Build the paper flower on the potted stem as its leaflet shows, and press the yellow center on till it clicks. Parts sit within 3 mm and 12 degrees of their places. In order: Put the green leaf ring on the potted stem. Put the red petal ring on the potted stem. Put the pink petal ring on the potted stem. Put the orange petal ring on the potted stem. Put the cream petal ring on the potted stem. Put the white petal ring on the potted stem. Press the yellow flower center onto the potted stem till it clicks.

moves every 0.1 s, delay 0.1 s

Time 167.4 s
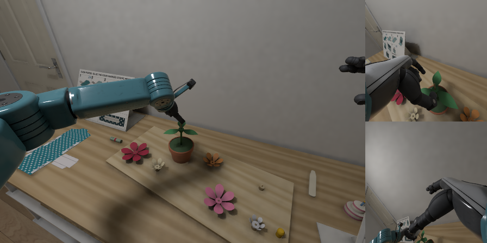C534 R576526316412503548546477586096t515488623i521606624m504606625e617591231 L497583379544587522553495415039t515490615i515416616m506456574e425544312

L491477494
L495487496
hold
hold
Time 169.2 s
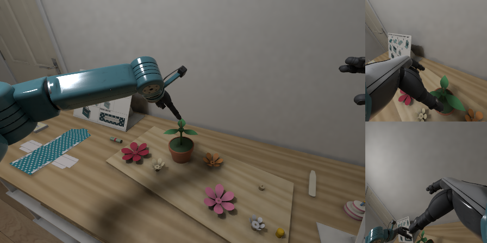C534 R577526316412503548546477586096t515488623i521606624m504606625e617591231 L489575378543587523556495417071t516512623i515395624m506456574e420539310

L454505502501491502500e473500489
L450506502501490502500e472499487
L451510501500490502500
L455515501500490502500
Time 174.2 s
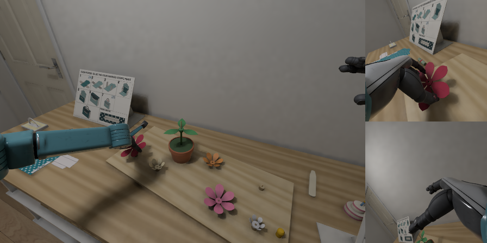C534 R576526316412503548546477586096t515488623i521606624m504606625e617591231 L449622383528589535578500438045t515493624i515411625m506456567e404559303

L505475500498499502500t500499500i500502500m500500502e503486504
L508467500497499502500m500500503e506482506
L509458501496498503500m500500503e508479506
L510453500495498504500m500500503e511478507
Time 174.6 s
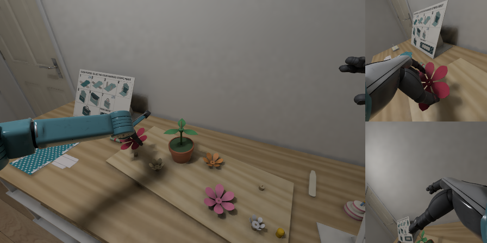C534 R576526316412503548546477586096t515488623i521606624m504606625e617591231 L452611383525591533579500439046t515494624i515410625m506456569e405554304

L512450500495498504500e514477508
L514453500495498504500e518477509
L519459501495498504500
L525468500496498504500
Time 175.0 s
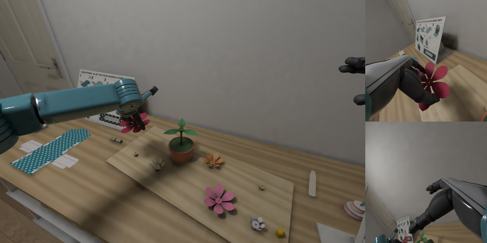C534 R576526316412503548546477586096t515488623i521606624m504606625e617591231 L458589383518595526581501442046t515495624i515410625m506456571e414543309

L533479499496499504500
L540488499496499504500
L544494499496498504500
L547497500496498504500e554494507
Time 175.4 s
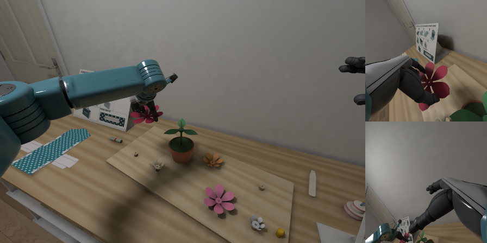C534 R576526316412503548546477586096t515488623i521606624m504606625e617591231 L471582382513597522582502443046t515495624i515410625m506456571e425540312

L548498499497499504500
L547498499497499503500
L542499499497498503500
L537499499497499503500
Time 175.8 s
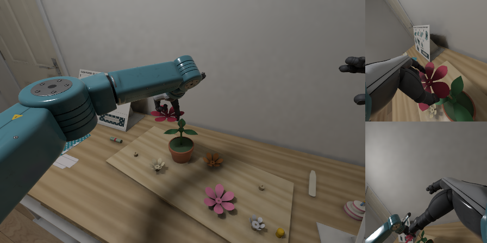C534 R576526316412503548546477586096t515488623i521606624m504606625e617591231 L493581381507599516584503445046t515495624i515410625m506456571e455538313

L528499499498499502500
L518499500
L509500500
hold
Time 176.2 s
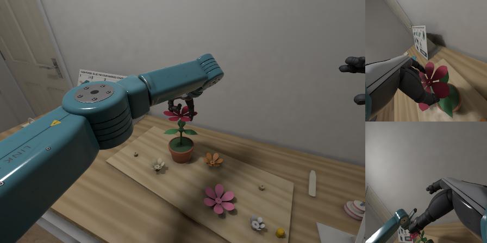C534 R576526316412503548546477586096t515488623i521606624m504606625e617591231 L502581381505599514584504446046t515495624i515410625m506456571e468539309

hold
hold
hold
L499503501
L499507501499500500500
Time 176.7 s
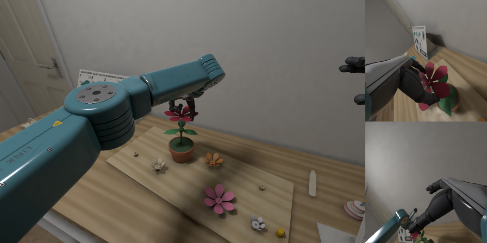C534 R576526316412503548546477586096t515488623i521606624m504606625e617591231 L502581381505599514584504446046t515495624i515410625m506456571e468539309

L499509501
L500509500499501500500
L500507500
L500505500
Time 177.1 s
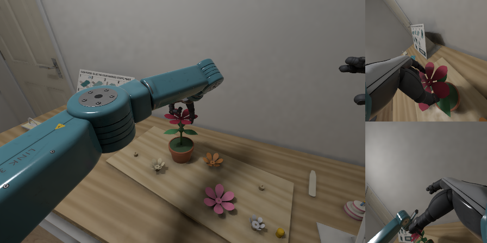C534 R576526316412503548546477586096t515488623i521606624m504606625e617591231 L501585381505599513584503445046t515494624i515410625m506456571e468541309

L500504500
L500504500
L500503500
L500503500
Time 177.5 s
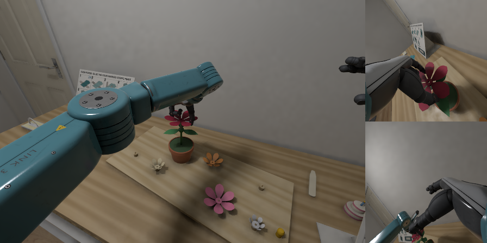C534 R576526316412503548546477586096t515488623i521606624m504606625e617591231 L501587381505599513584503445046t515494624i515410625m506456571e468542309

L500503500
L500504500
L500505500
L500507500
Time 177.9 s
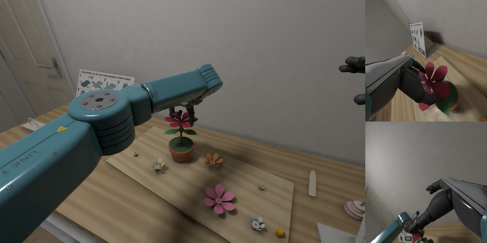C534 R576526316412503548546477586096t515488623i521606624m504606625e617591231 L501588381505599513584503445046t515494624i515410625m506456571e468543309

L500507500
L500507500
L500507500
L500508500
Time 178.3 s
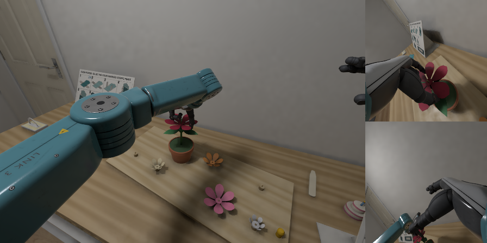C534 R576526316412503548546477586096t515488623i521606624m504606625e617591231 L501591381505599513584503445046t515494624i515410625m506456571e468545310

L500508500
L500508500
hold
hold
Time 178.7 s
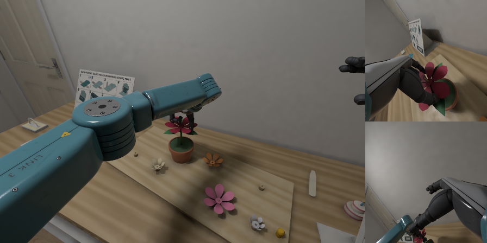C534 R576526316412503548546477586096t515488623i521606624m504606625e617591231 L501594381505599513584503445046t515494624i515410625m506456571e468546310

hold
Lt500499501i500501501
Lt500504501i500497501m500500501
Lt500510501i500492501m500500502
Lt500511500i500491500m500500503
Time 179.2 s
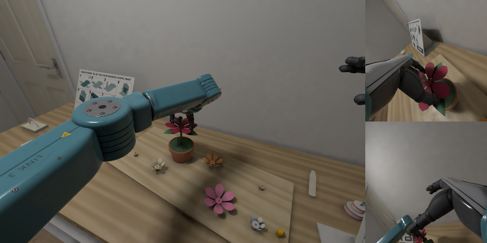C534 R576526316412503548546477586096t515488623i521606624m504606625e617591231 L501594381505599513584503445049t515496625i515408626m506456572e468546310

Lt500509499i500493499
Lt500504499i500498499
Lt500501500
hold
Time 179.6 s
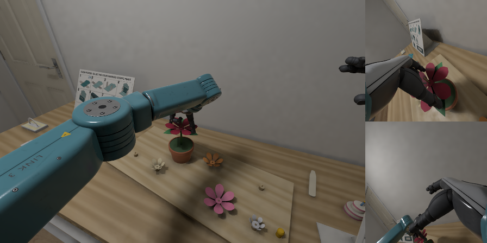C534 R576526316412503548546477586096t515488623i521606624m504606625e617591231 L501594381505599513584503445064t515507624i515400626m506456574e468546310

hold
hold
L500499500
hold
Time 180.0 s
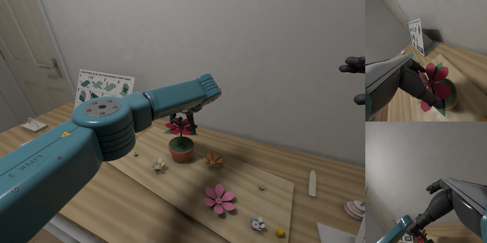C534 R576526316412503548546477586096t515488623i521606624m504606625e617591231 L501594381505599513584503445062t515507625i515404626m506456574e468546310

hold
hold
L500499500
L500496500
L500492500
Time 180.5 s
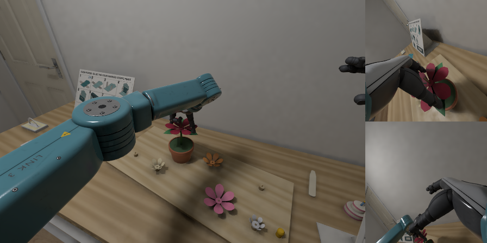C534 R576526316412503548546477586096t515488623i521606624m504606625e617591231 L501594381505599513584503445062t515507625i515404626m506456574e468546310

L500487500
L499482499
L498477497e497484500
L496474495e492482502
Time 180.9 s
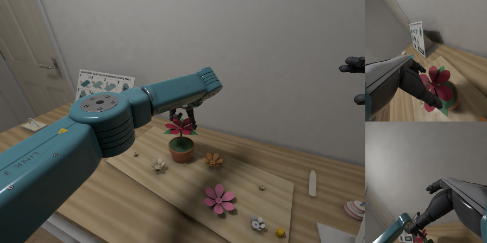C534 R576526316412503548546477586096t515488623i521606624m504606625e617591231 L501589381505599513584503445062t515507625i515404626m506456574e467543310

L494472491e486483503
L494476490e486486504
L495480492
L496489494
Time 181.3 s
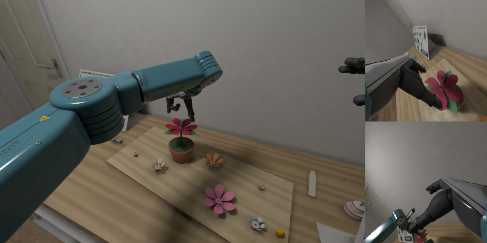C534 R577526316412503548546477586096t515488623i521606624m504606625e617591231 L499578378505599513584503445062t515507625i515404626m506456574e462536311

L499494498
hold
hold
hold
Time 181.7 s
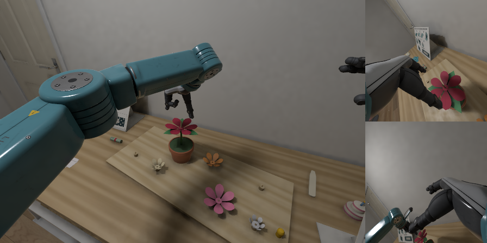C534 R577526316412503548546477586096t515488623i521606624m504606625e617591231 L498575376505599513584503445062t515507625i515404626m506456574e460534311

L503501495500502499500
L507502489501505498500
L511503480502508497500
L516504472503512495500
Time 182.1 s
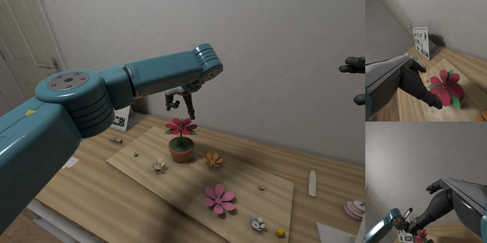C534 R577526316412503548546477586096t515488623i521606624m504606625e617591231 L500575374507599513582502442062t515507625i515404626m506456574e458535311

L520504466504515494500
L522505462504516493500e476501502
L523505461503517493500
L523506461503517493500
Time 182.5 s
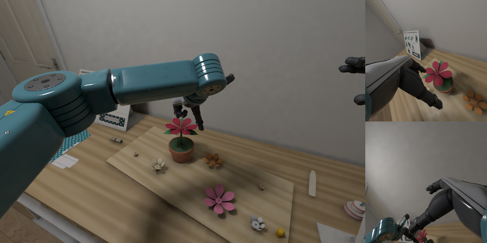C534 R577526316412503548546477586096t515488623i521606624m504606625e617591231 L508577361518597517569500427062t515507625i515404626m506456574e447536313

L522510463503516493500
L520515465503515493500
L517523469503512495500
L514531473502510496500e500515501
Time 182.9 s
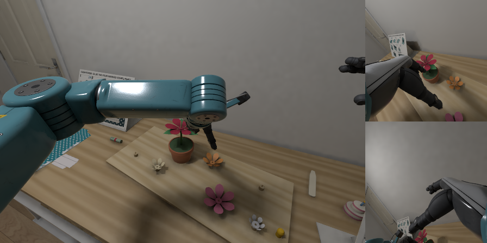C534 R577526316412503548546477586096t515488623i521606624m504606625e617591231 L518581345531594516550499413062t515507625i515404626m506456574e442539314

L512539477501508497500
L510545480501507497500
L509547480501506497500
L508546480501506497500e504526499
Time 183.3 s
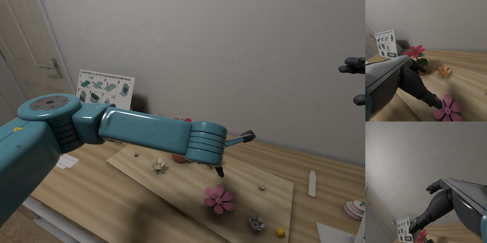C534 R577526316412503548546477586096t515488623i521606624m504606625e617591231 L523596335537592515538499408062t515507625i515404626m506456574e443548314

L508542482502506497500e505523498
L507537485502505498500e505522497
L505527489501503498500e504517497
L503518492500502499500
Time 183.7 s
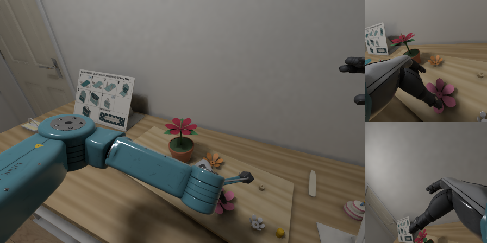C534 R577526316412503548546477586096t515488623i521606624m504606625e617591231 L527616326542590513530500405062t515507625i515404626m506456574e445560313

L502509496
L501503499
hold
hold
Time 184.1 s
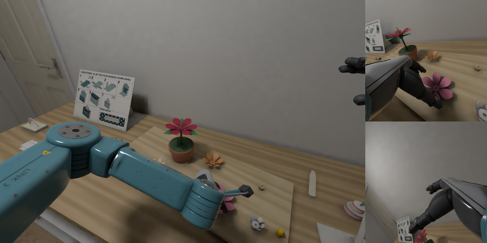C534 R577526316412503548546477586096t515488623i521606624m504606625e617591231 L528619325543589513529500404062t515507625i515403626m506456574e446562313

L503504502
L506509503500501500500
L508514503
L508517503
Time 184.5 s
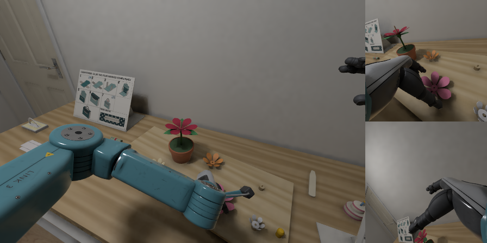C534 R577526316412503548546477586096t515488623i521606624m504606625e617591231 L530623326543589512528500404062t515507625i515403626m506456574e447564312

L505517502
L502515501
L500510500e502503499
L500507500
